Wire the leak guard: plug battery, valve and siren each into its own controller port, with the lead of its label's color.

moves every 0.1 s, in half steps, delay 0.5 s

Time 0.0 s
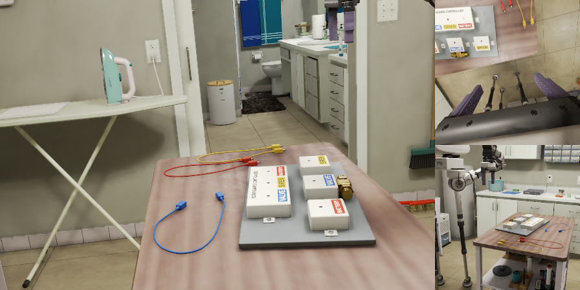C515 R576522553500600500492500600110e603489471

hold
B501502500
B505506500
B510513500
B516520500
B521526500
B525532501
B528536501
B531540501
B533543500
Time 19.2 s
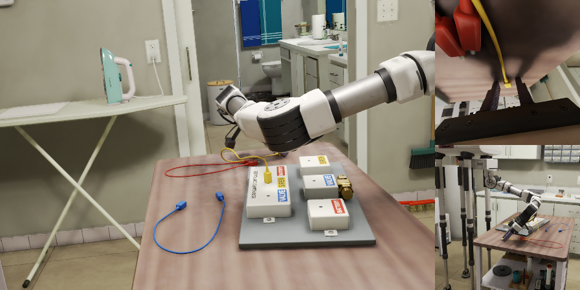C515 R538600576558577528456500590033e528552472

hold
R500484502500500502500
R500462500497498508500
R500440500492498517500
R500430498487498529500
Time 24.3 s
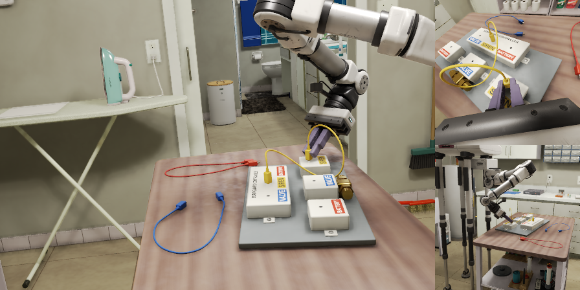C515 R548586524440563451436500577013e532498500

R496508500
R496502500
R498498500
R498496500
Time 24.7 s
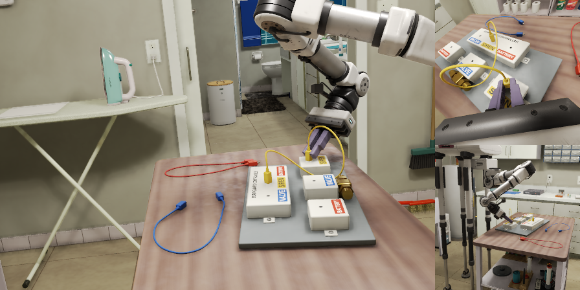C515 R548586524439562450437500577013e532498501

hold
hold
R498496500500500502521
hold
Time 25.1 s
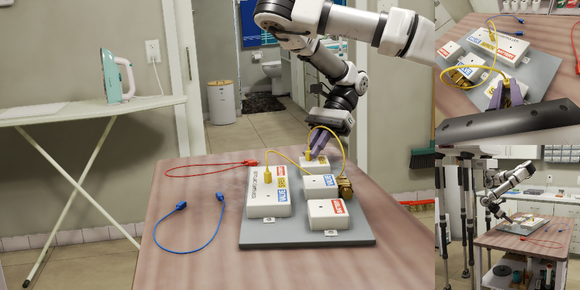C515 R548586524441564451436500577013e532497499

hold
hold
hold
hold
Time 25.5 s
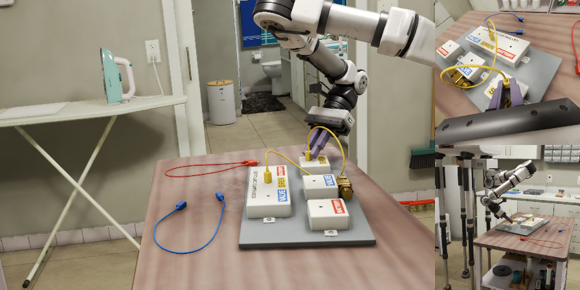C515 R548586524441565452436500577013e532497498

hold
hold
R513488510
R528474521502500496500
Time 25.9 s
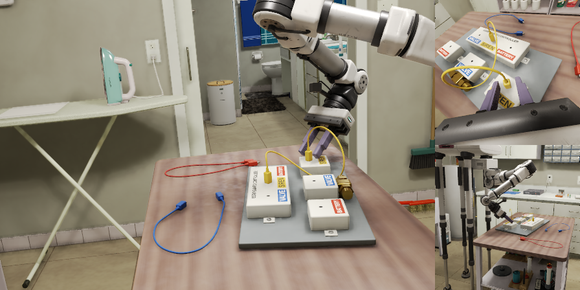C515 R548586524441564451436500577034e532497498

R544450537510500487500e508478499
R553432542517500478500e505470476
R546412538521498474500
R529402524521496474500
R499400506521494474500
R473408489521492476500
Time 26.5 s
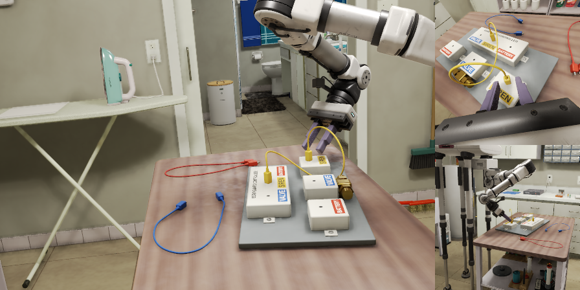C515 R553581528443567453436500577034e533495500

R439436471521492476500
R414466458521492478500
R399490450521492478500
R399498450521492478500
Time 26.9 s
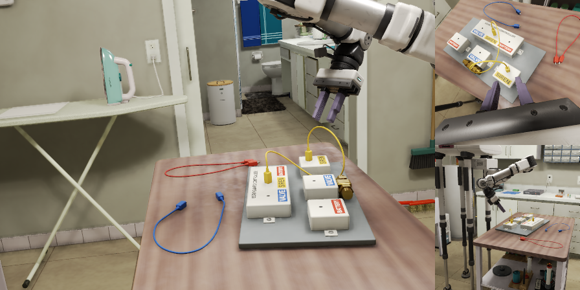C515 R559562533457582463435500576034e534486486

R401500452521492478500
R401500452520492480500e518562397
R399500452520492480500
R401500452522494480500
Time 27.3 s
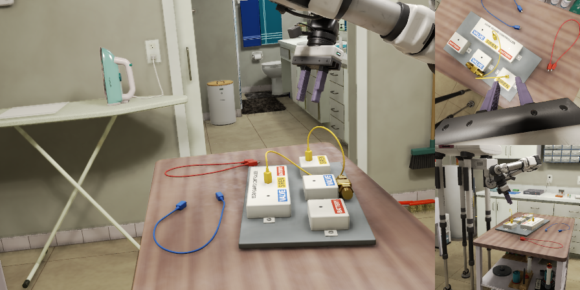C515 R544553526473593474431500572034e534489456

R401500452522494480500
R401500450522492482500
R401500452522492482500
R401500452522492482500
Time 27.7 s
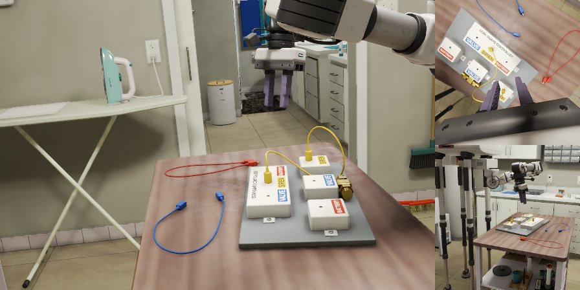C515 R524553516488598487427500568034e537501434

R401500452522494482500
R401500452522492482500
R401500452524492483500
R401504454524492483500
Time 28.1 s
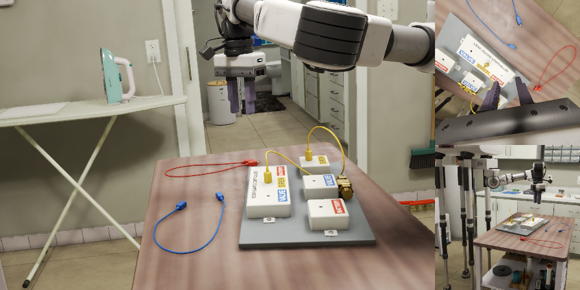C515 R505553506502600503423500564034e541510425

R406518457524494483500
R416540460524494483500
R439570473524492485500
R462594483524492485500
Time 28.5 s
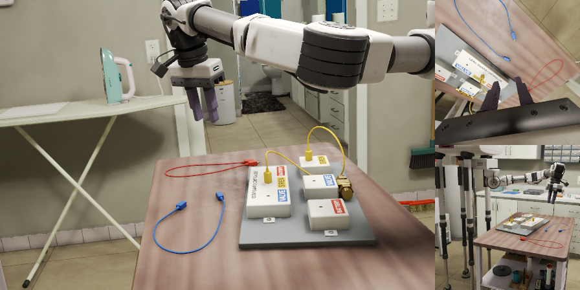C515 R485553497515597519420500560034e539517425

R481608494526494483500
R488610497528496481500
R494600499528498483500
R498586502524500485500
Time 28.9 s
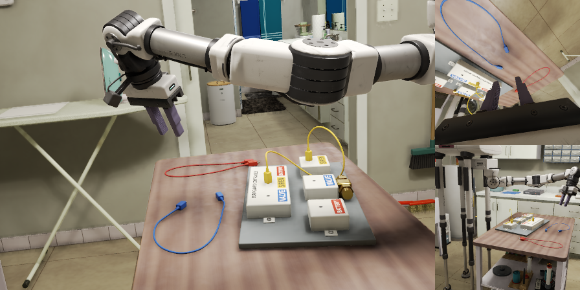C515 R469561488525590537417500556034e535524432

R500562502517500490500
R500544500509500495500
R500522500
R500508500500500500500
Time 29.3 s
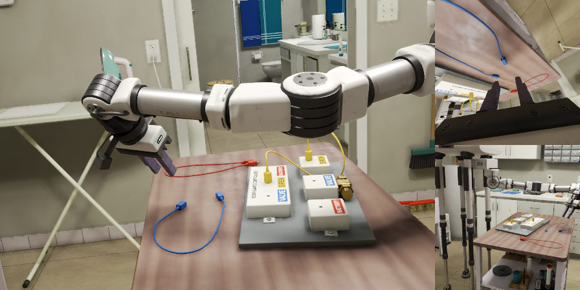C515 R466582487534577553416500554034e534539437

hold
hold
hold
R505502509500498500500
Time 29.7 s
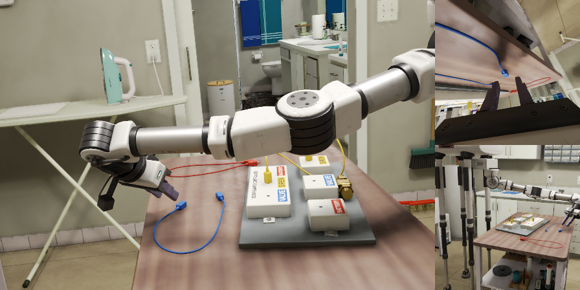C515 R466592488538571560416500554034e533544441

R514504518500494500500
R525514527500490500500
R531524532500488500500
R523532525500490498500
R513532514500494498500
R504526504500496500500
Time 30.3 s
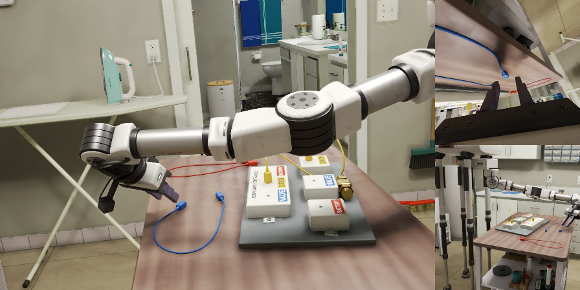C515 R466592489537571560415500553034e534545439

R502520502
R500510500
hold
hold
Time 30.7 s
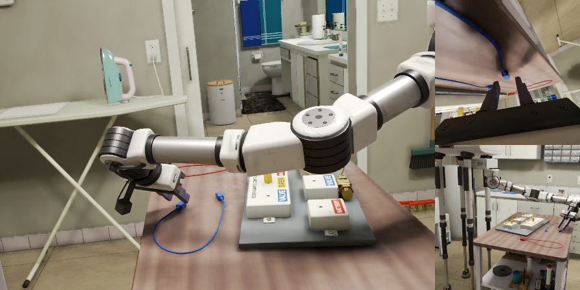C515 R471597494533571562412500547034e539551434

R500502500500500500467
hold
hold
hold
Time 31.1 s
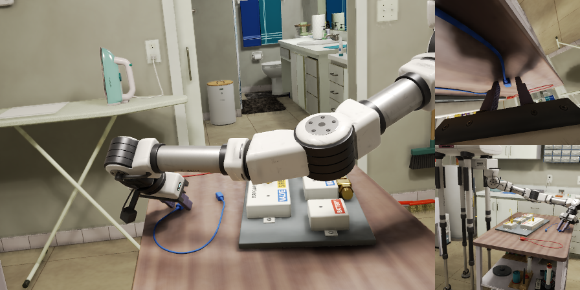C515 R472600494533571563411500546034e539553433

hold
hold
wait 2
R500484502498500502500
R500464502494500503500
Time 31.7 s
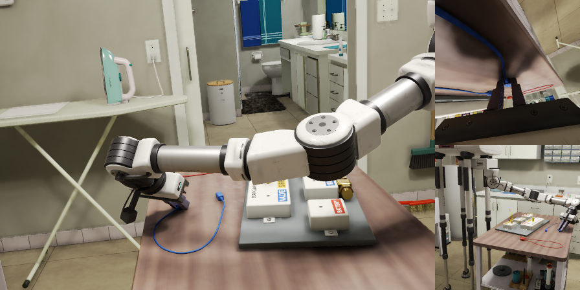C515 R472600494532571563411500546013e539553433

R500446500483500510500
R500440498472498515500
R500440498466498518500
R502440498464498518500
R502440498464498518500
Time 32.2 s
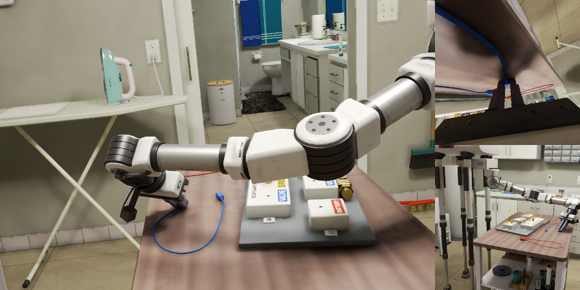C515 R472597494532572561411500546013e539551432

R502436498464496518500
R504434496464492516500
R506432497466486514500
R506432497471478511500
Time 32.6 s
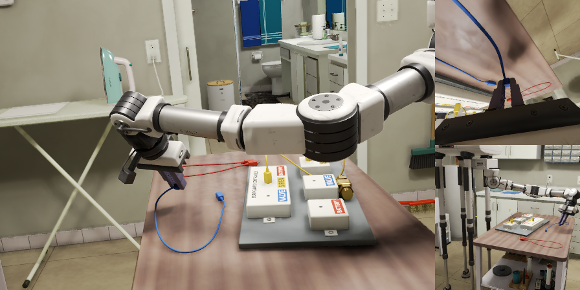C515 R472585494522587544411500545013e539540428

R509434495475472509500
R515436494477468507500
R521440490477466505500
R530448487477466503500
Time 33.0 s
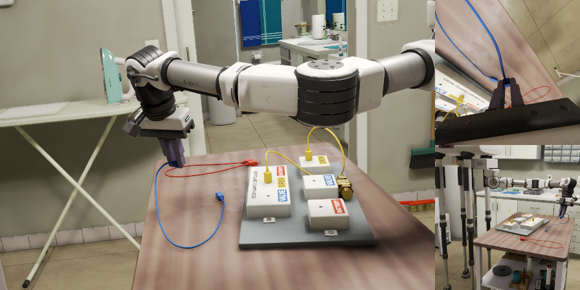C515 R472572493510597522408500540013e538526427

R541460481478466501500
R551476476478466501500
R557490474478466499500
R559498475478466497500e521452490
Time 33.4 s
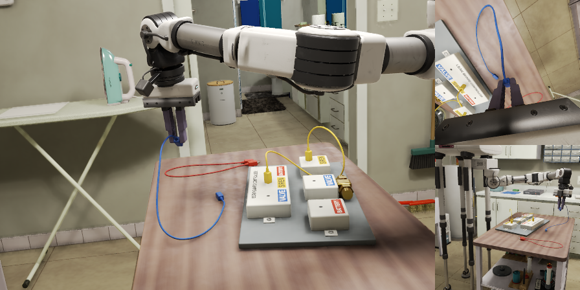C515 R475559492501600506402500520013e539513427

R559500475478466495500e521448494
R560500473478464495500
R560500473479466493500
R560500473479466493500
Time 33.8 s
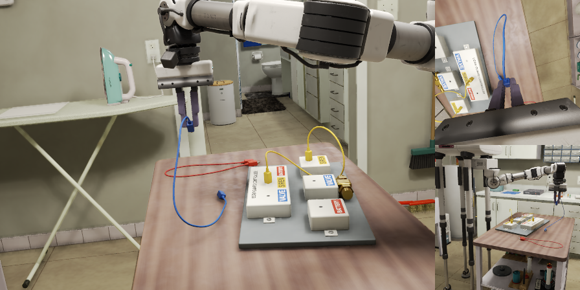C515 R484553488500600491400499496013e542505425

R561500475479466491500
R561502475479464490500
R559506475479464488500
R555516476481466488500
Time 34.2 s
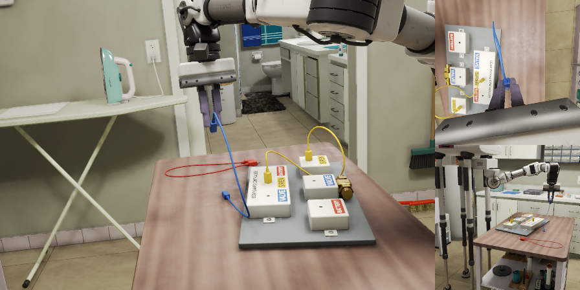C515 R496553482506597477404500472013e546496423

R549528478481466488500
R536546484484466486500
R523556491484466484500
R515564496484468482500
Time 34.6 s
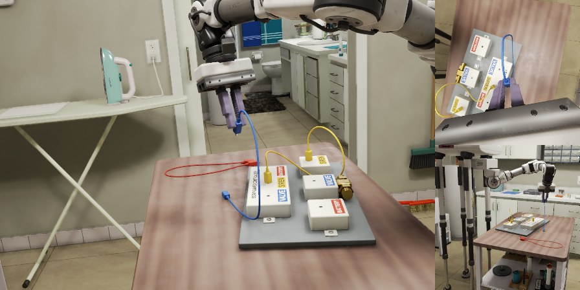C515 R508554477519592466413500450013e548493423

R510564497482470482500e468528531
R506560499482476480500e469516539
R502552498484484482500e469514543
R500544500489492487500e476510537
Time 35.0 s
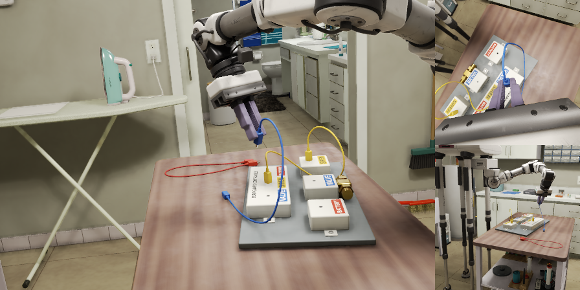C515 R516562474536585462427500431013e546495424

R500534500493496491500e485500528
R498518500e492494519
hold
hold
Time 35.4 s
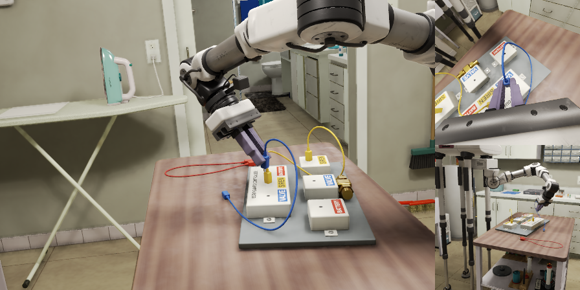C515 R518574474554574460440500420013e539500431

R500500500
hold
hold
R502512498
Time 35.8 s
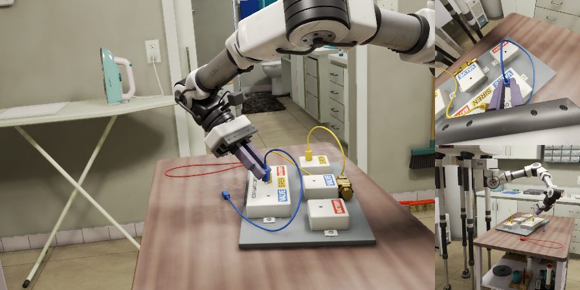C515 R518578474558570459442500419013e537500435

R506522499
R504526498
R502522500
R500518500
R500516500
R500514500
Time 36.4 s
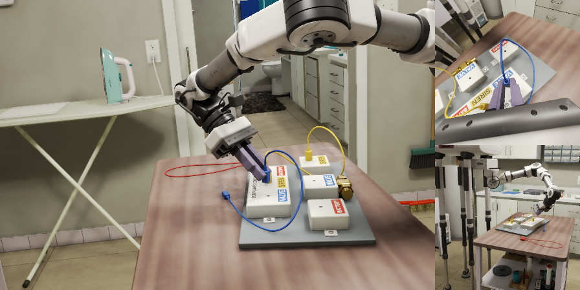C515 R518580473557571459442500419013e537501435

R500514500
R500520500
R500524498
R500526498
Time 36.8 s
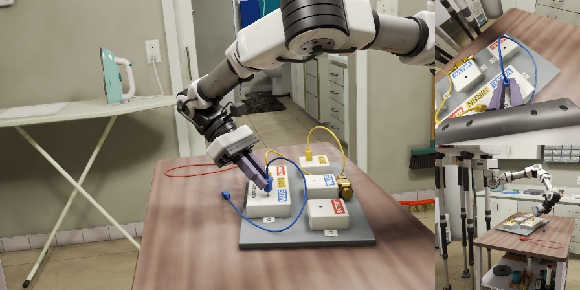C515 R519584473558571459442500419013e536503435

R500526498
hold
hold
R500518498
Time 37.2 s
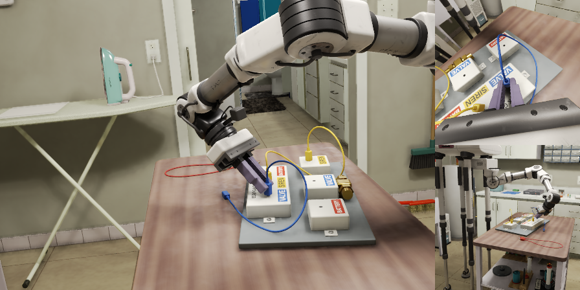C515 R519586474558570459442500419013e535505436

R500508498
R500502498
R500498498
R500496498
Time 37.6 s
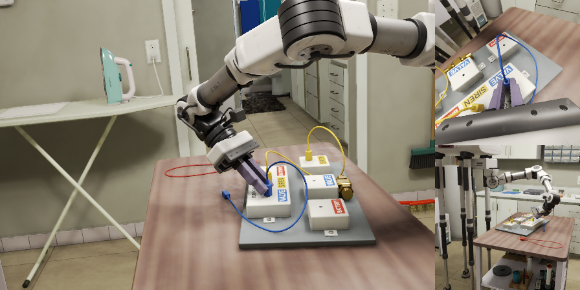C515 R519587474558569458442499419013e535506436

hold
hold
hold
hold
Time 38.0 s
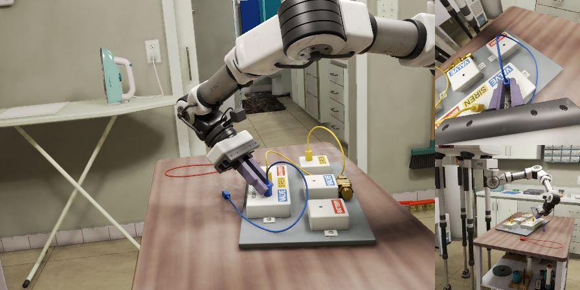C515 R519586474558570459442500419013e536505435

hold
hold
hold
R500496498498500500521
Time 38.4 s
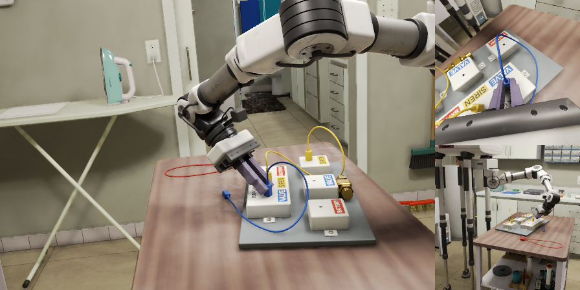C515 R519586474557571459442500419013e536505435

hold
hold
hold
hold
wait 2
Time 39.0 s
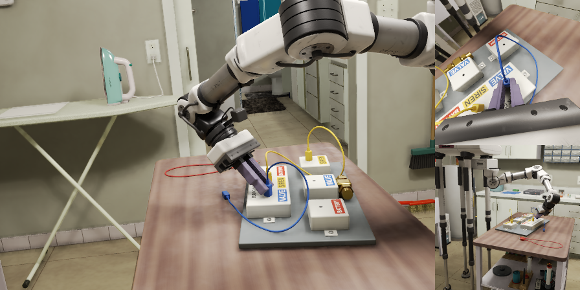C515 R519586474557571459442500419013e536504435

hold
hold
R487490511502500500500
R473476521505500505500
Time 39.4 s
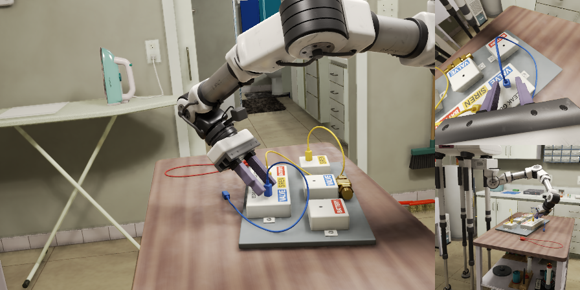C515 R519586473557571459442500419034e536504435

R461462528513500514500
R458456529521502525500
R461450528527504529500
R467446524529506530500
R474438517529512528500
R482432514529516526500e542472453
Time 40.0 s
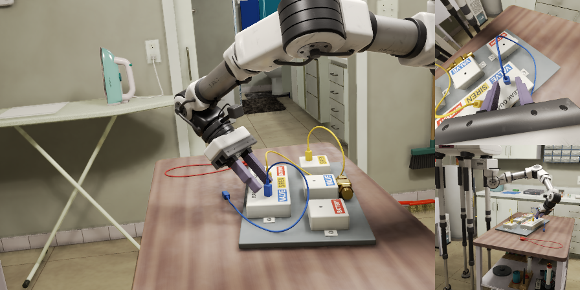C515 R515583476556573460442500419034e536502436

R489426511527522523500e540490448
R491428511528524521500e536496454
R485438522528526517500
R478452538528526515500
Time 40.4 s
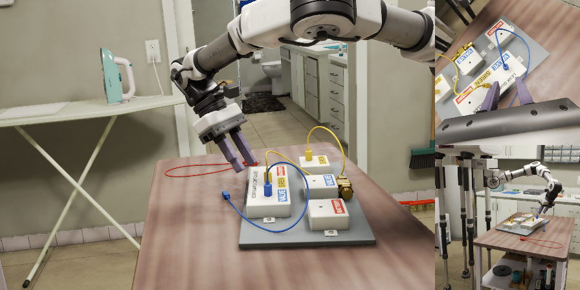C515 R508573481539588473439503421034e542494430

R469476555528526515500
R465502560531526514500
R472536547531526512500
R483562528533524512500
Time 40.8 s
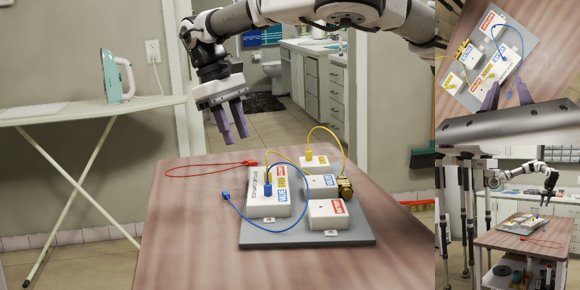C515 R505558484521597487427507432034e549492421

R492578513533522510500
R495580507535520508500
R498578504537514508500
R498574502541508509500
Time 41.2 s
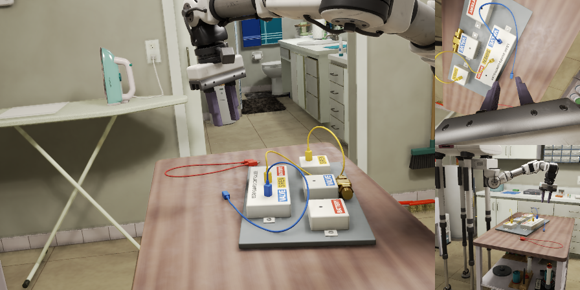C515 R499555494510599504415511449034e548498420

R498568502541502509500
R498564502541496509500
R500556502537494508500
R500548500531494508500
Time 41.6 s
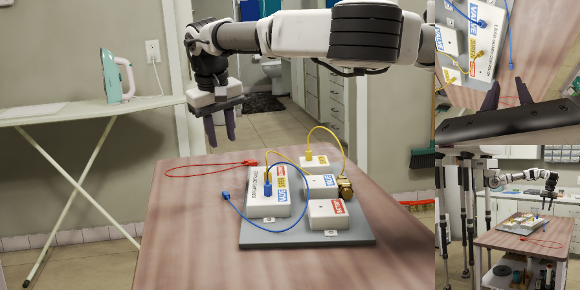C515 R497570497506596526407515465034e551516411

R500538500522496505500
R500530500514498502500
R500518500
R500508500
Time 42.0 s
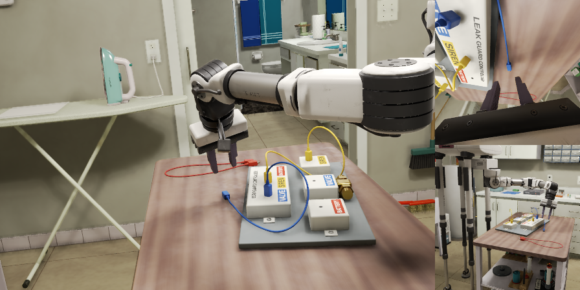C515 R497583498500585552406518471034e561536403

hold
hold
hold
R494506513500504500493
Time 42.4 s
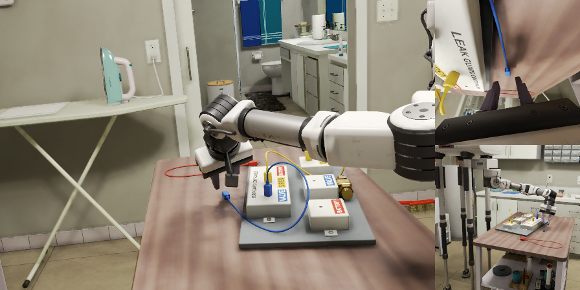C515 R497591498497577563406520471034e566545401

R491514529500508500500
R492528533500510500500
R497538528500508500500
R500536514
R503528508500502500500
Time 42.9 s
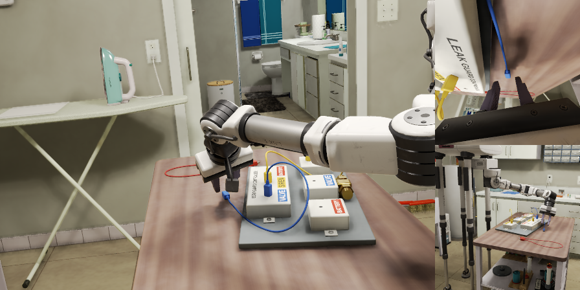C515 R497591498497577563406520472034e566546402

R502514500
hold
hold
R500506500500500500474
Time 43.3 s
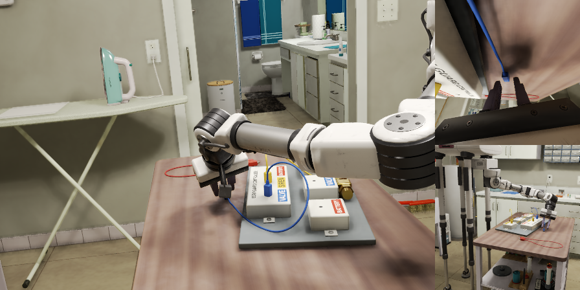C515 R496598504501577564405520477027e561549406

hold
hold
R500506500498500498500
hold
R502504500
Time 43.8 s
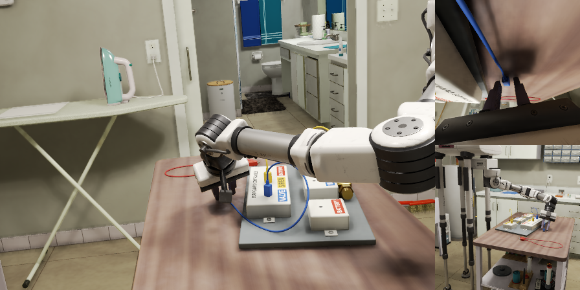C515 R496599504501577564404519478027e562550406

hold
hold
hold
R502484500496500498500
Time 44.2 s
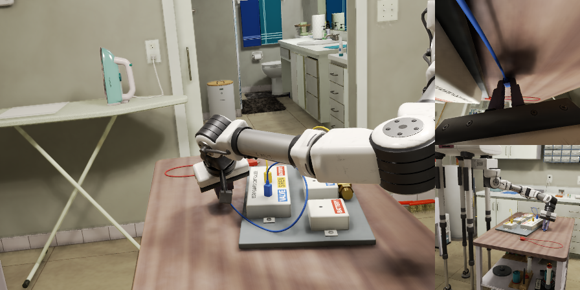C515 R496599504501577564404519478013e561550406

R502464500492502497500
R500436500480504498500
R502424500470506497500
R504414500462508498500
R506414499460508495500
R506412499458506495500
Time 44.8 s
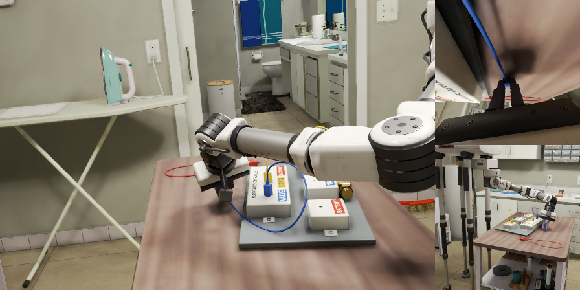C515 R496596504502578562405520477013e560547406

R508412497458504495500
R515408496460502495500
R523408493460500495500
R542420489458500495500
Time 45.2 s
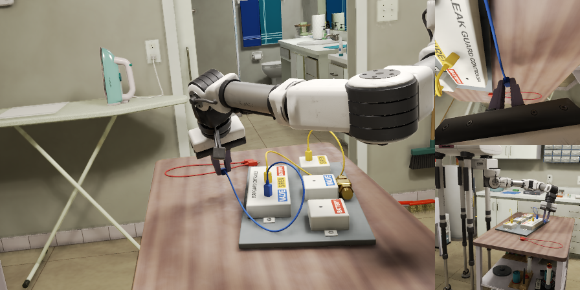C515 R497580504506591542404517477013e551526410

R562440483459500493500
R581466477459500493500
R590486474459498493500
R596500473459498491500
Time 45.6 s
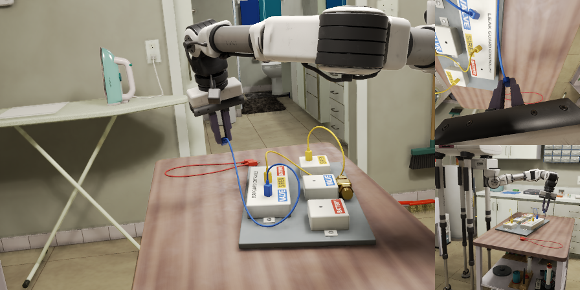C515 R499562503509598515404513475013e545505420

R598502473459498491500e495480522
R596502473459498491500e488498521
R594506475461496491500e485496526
R585524476459496489500
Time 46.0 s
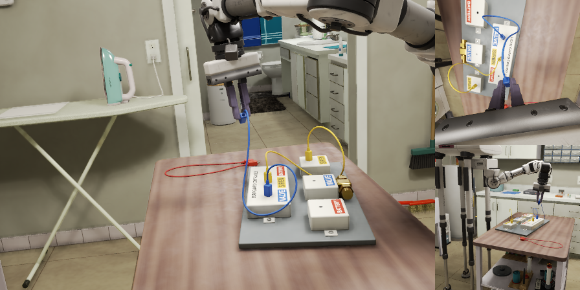C515 R514553499513598487405509471013e546491426

R573546478459496489500
R550572486461496489500
R529584493463494492500
R512582497465496492500e452536581
